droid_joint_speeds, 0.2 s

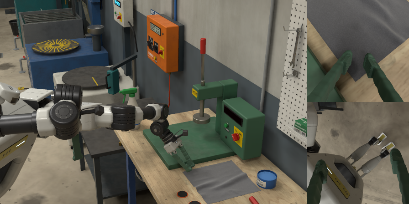R joints 170 8 -139 66 84 88 66, 473 -18 1383, -34 41 -85, 67 -53 -52, 124. L joints 124 5 108 85 72 -34 -1, 672 615 939, 64 0 -77, -1 -100 0, 23. Torso joints 429. Camera 1227 -984 2064, -38 82 -42, 91 42 -1

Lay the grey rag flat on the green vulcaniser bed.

[0.00, 0.03, 0.10, 0.00, -0.08, 0.07, 0.00, 0.00, 0.08, 0.03, 0.10, 0.02, -0.07, 0.06, -0.06, 0.81, -0.012]
